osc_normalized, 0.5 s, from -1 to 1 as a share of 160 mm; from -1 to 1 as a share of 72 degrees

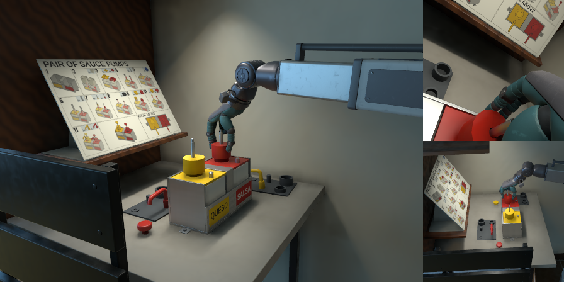R 744 -246 169, -1 1 -100, 90 -43 -1, 47, tips 15 14 122, 24 76 123, 7 76 123, -8 31 76, -18 31 68. Base. Camera 385 603 388, 40 -89 -22, -91 -41 -3

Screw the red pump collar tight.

[-0.005, -0.014, -0.002, -0.001, -0.004, -0.780, 0.33, 0.005, 0.038, -0.012, -0.004, -0.029, -0.005, 0.002, -0.029, -0.010, 0.002, -0.010, -0.038, 0.004, -0.008, -0.041, 0.000, 0.000, 0.000]
